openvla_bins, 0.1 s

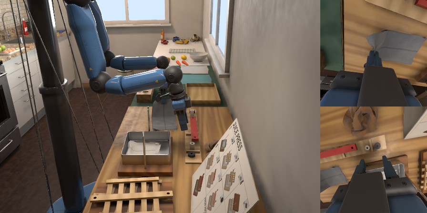R 103 75 1212, 23 89 38, -12 42 -90, 51. L 19 -34 1653, 3 93 36, 1 36 -93, 3. Base. Camera 709, -3 -92 -40

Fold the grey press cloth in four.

128 128 128 128 128 128 138 128 128 120 131 128 128 3 128 128 128
